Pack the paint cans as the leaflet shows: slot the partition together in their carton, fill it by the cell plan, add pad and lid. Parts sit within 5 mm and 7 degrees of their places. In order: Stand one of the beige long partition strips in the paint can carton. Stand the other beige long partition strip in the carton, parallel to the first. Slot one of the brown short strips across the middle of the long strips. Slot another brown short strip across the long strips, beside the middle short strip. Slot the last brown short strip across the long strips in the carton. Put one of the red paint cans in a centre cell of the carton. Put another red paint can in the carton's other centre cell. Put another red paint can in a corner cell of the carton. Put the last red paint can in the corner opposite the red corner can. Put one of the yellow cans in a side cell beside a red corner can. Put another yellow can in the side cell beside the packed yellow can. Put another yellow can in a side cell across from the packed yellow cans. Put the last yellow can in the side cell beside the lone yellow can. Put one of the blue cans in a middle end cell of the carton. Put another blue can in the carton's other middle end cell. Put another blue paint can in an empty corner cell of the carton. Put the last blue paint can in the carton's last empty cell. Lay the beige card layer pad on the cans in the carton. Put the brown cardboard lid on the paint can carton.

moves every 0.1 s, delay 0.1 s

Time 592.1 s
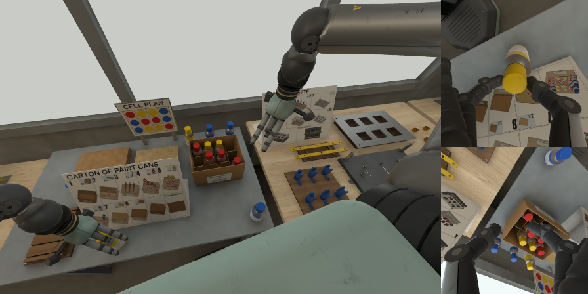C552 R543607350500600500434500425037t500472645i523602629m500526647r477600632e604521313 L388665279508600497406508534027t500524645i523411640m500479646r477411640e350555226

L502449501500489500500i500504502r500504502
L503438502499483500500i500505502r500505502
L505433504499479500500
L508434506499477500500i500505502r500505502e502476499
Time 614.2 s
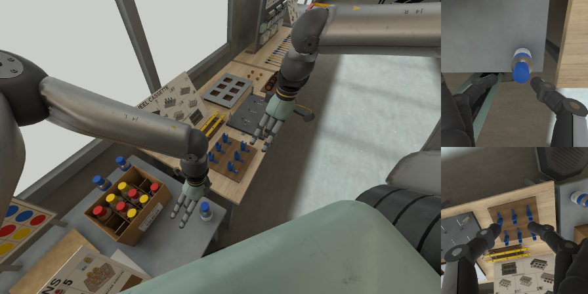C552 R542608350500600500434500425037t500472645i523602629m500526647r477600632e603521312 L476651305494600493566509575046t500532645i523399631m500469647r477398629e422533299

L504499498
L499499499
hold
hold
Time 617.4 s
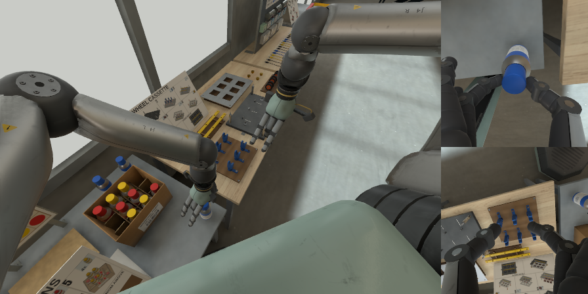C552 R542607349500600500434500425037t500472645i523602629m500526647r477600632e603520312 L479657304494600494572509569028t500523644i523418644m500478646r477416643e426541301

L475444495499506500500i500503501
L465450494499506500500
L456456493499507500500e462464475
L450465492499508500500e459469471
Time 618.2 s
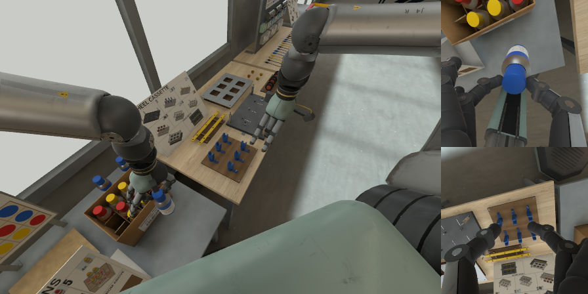C552 R542607350500600500434500425037t500472645i523602629m500526647r477600632e604520312 L443623300493600494585510552028t500523644i523422645m500478646r477418644e393513280

L439491490499507501500e462495460
L439492491500508500500e464498458
L440492491500508500500e469500458
L440492490500507501500
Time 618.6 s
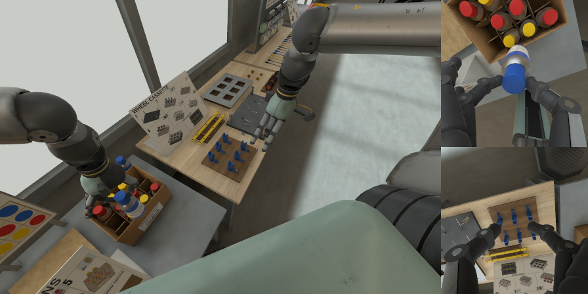C552 R543607350500600500434500425037t500472645i523602629m500526647r477600632e604521312 L417620297492599494590510542028t500523644i523422645m500478646r477418644e376510262

L442495490499506501500
L447499491499505501500
L463508494500504501500
L479514497e489519494
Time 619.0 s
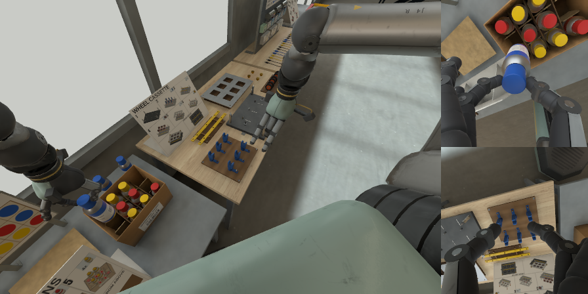C552 R543607350500600500434500425037t500472645i523602629m500526647r477600632e604521313 L393619294491599494593511535028t500523644i523422645m500478646r477418644e364513245

L492510499500501501500
L499503499
hold
hold
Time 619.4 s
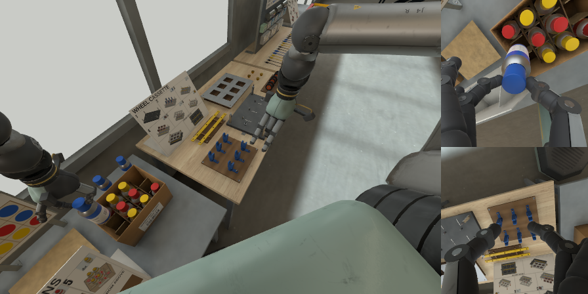C552 R543607350500600500434500425037t500472645i523602629m500526647r477600632e604520312 L389623294490599494594511533028t500523644i523422645m500478646r477418644e361518243

hold
hold
L500510499
L501522499
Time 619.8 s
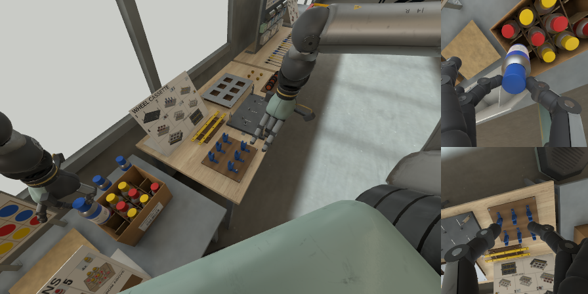C552 R543607350500600500434500425037t500472645i523602629m500526647r477600632e604521313 L390623294490599494594511533028t500523644i523422645m500478646r477418644e361518243

L501531499e495524511
L500536499e494532512
L499539498e494534510
L500539498e496533510
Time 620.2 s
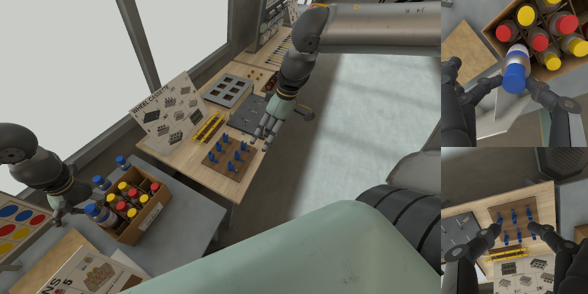C552 R543607350500600500434500425037t500472645i523602629m500526647r477600632e604521312 L390638294490599493594512533028t500523644i523422645m500478646r477418644e359527247

L499540498500500499500e496534507
L498539499e496536504
L499534499e497532502
L500527499
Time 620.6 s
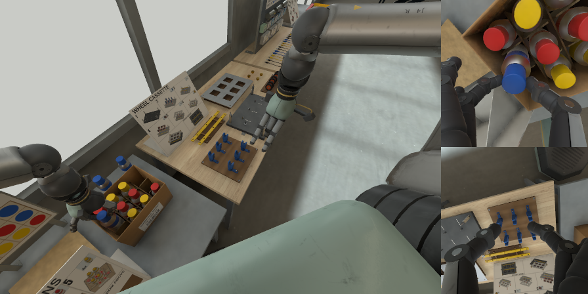C552 R543607350500600500434500425037t500472645i523602629m500526647r477600632e604521313 L389656294491599493594511533028t500523644i523422645m500478646r477418644e357542250

L500519499
L501512498
L501505499
hold
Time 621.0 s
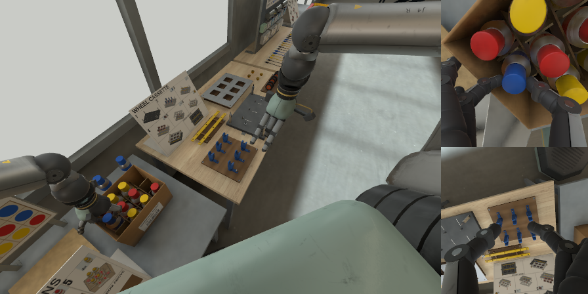C552 R543607350500600500434500425037t500472645i523602629m500526647r477600632e604520312 L389663294490599493594511533028t500523644i523422645m500478646r477418644e358549252

L500501498500500499500
hold
Lt500491497m500514496r500501500
Lt500497499m500505499
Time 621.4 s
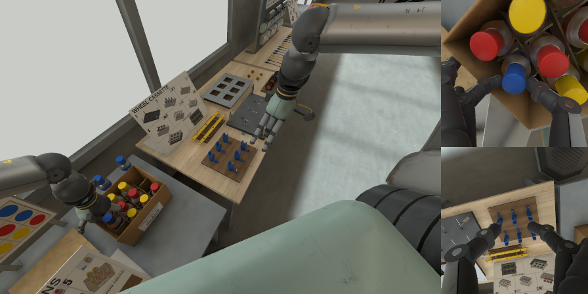C552 R543607350500600500434500425037t500472645i523602629m500526647r477600632e604520313 L389663294490599493594511533028t500523644i523422645m500478646r477418644e358549252

Lt500501500i500501500m500499500r500499500
Li500501500r500499500
Li500501500m500499500
Lt500501500i500500501m500499500
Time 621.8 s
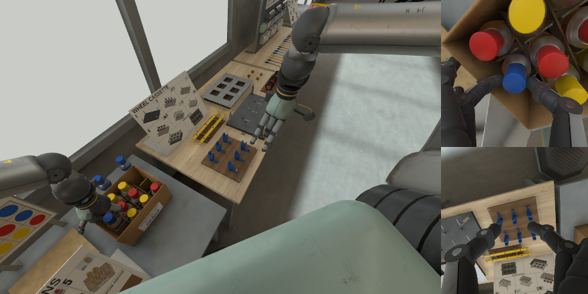C552 R542607350500600500434500425037t500472645i523602629m500526647r477600632e604520313 L389663294491599493594511533031t500526645i523420644m500477646r477418644e358549252

Lm500498500
Li500501501m500497500
Li500501500
Li500502500
Lt500501499i500501500m500497500
Li500502501m500496500
hold
L499498497t500501500m500494501
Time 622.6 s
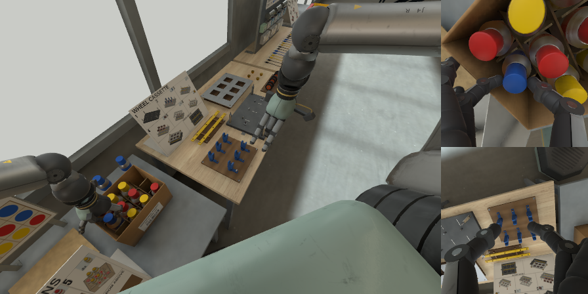C552 R542607350500600500434500425037t500472645i523602629m500526647r477600632e604520313 L389663294491599493594511533032t500527644i523421644m500477645r477418644e358549252

L499487497t500505501i500496498m500489501r500493496
L499474498500498499500i500489493m500488502r500487491
L499472501500490500500i500483490m500492501r500486490
L498478502500481500500t500503500i500484490m500499500r500487490
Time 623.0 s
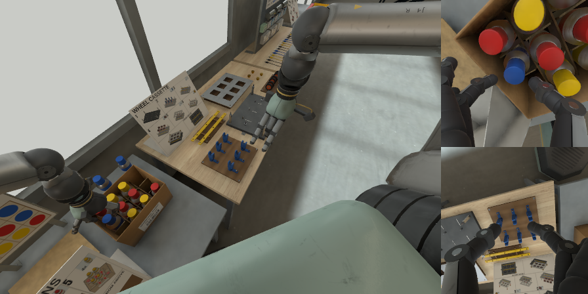C552 R543607350500600500434500425037t500472645i523602629m500526647r477600632e604520312 L389656294492599493593510536046t500530645i523415641m500467647r477410639e357547250

L496486505500476500500t500502500i500489493m500503500r500490493
L494490508500474500500i500492494r500493495
L492493510500471500500i500494495
L490495512500467501500e501499504
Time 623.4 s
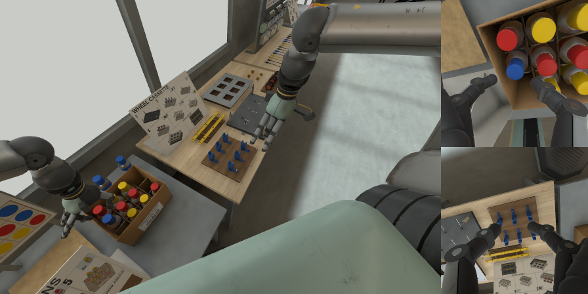C552 R543607350500600500434500425037t500472645i523602629m500526647r477600632e604520313 L387651297495599491574510566046t500532645i523401632m500468647r477398630e356545248

L489497512500462501500e501500504
L489498513500459501500r500499499e501504504
L489499513500457501500e501506504
L490500513500457501500e500507503
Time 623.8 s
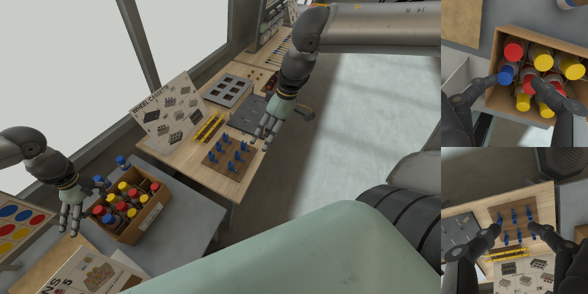C552 R543607350500600500434500425037t500472645i523602629m500526647r477600632e604520313 L382649303500599489525510596046t500532645i523398629m500469647r477399630e357545249

L490500512501458500500e501506501
L490501511500457501500e499507501
L490499512500457501500e500505502
L490500511500458501500
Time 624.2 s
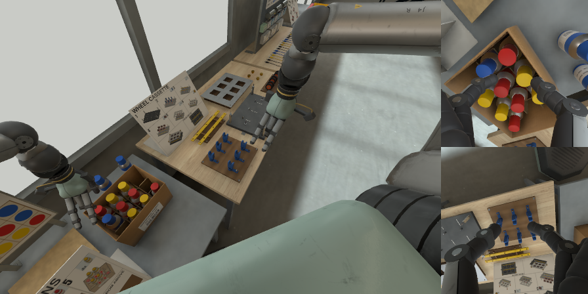C552 R543607350500600500434500425037t500472645i523602629m500526647r477600632e604521312 L378650309506599491462510592046t500532645i523398629m500469647r477399630e357548249

L490500511500457501500
L491500511500457501500
L491500510500458501500
L490499511500457501500
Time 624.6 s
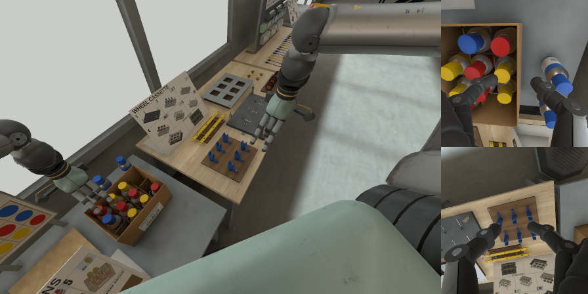C552 R543607350500600500434500425037t500472645i523602629m500526647r477600632e604521312 L374650314509600496415510551046t500532645i523398629m500469647r477399630e357551249

L490499511500457501500
L491500511500457500500e501504502
L491500511500457500500
L491499512500457501500
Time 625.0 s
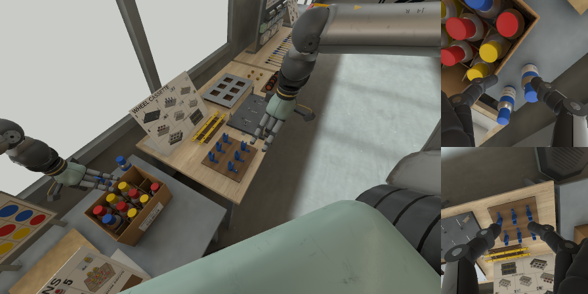C552 R543607350500600500434500425037t500472645i523602629m500526647r477600632e604521312 L370651319510600502401510489046t500532645i523398629m500469647r477399630e357554249

L490500512500457501500
L490500512500458500500
L490500513500457500500
L489500514499457500500
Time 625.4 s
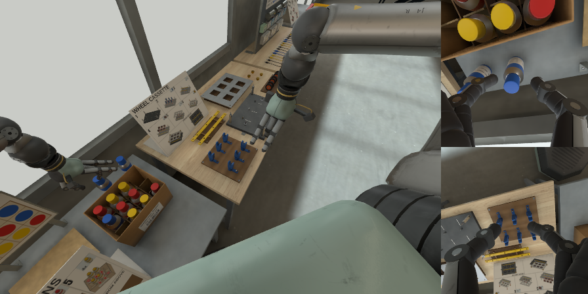C552 R543607350500600500434500425037t500472645i523602629m500526647r477600632e604521312 L365651325507600507427509432046t500532645i523398629m500469647r477399630e357556250

L488500515499457500500e508504515
L488499516500458501500e508503517
L489499515500465501500
L491500512500474500500
